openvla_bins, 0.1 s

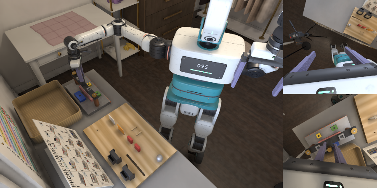R -381 -106 1271, 1 67 75, 10 74 -66, 32. L 403 -23 708, 1 67 75, -95 -23 22, 128. Base. Camera 1052, -1 -67 -75

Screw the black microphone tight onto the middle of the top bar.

128 128 128 128 100 96 63 128 128 128 128 128 128 255 128 128 128
